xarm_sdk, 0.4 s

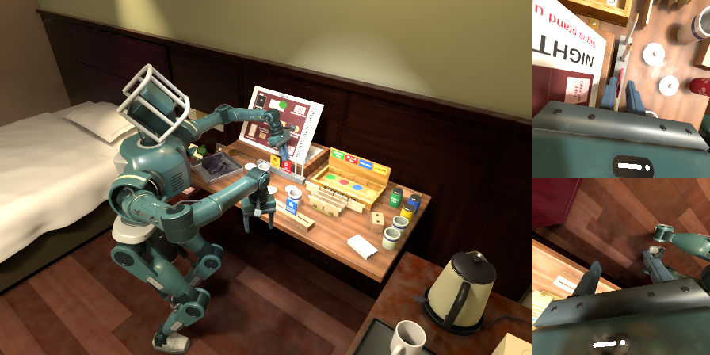R 454 -168 407, 0 0 -100, -94 -35 0, 74. L 511 337 391, 36 -21 -91, -52 -86 0, 18. Base. Camera 588 -1046 1239, -10 81 -57, 99 12 0
right.set_servo_cartesian([454.0, -167.8, 406.9, 180.0, -0.2, -69.5])
right.set_gripper_position(572)
left.set_servo_cartesian([511.3, 337.0, 391.5, -179.8, -24.6, -31.2])
left.set_gripper_position(138)
base.move(0.0, 0.0, 0.0)

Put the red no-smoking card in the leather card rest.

left.set_servo_cartesian([515.8, 334.5, 365.6, -179.7, -24.6, -31.1])
base.move(-0.1, 0.0, 0.0)
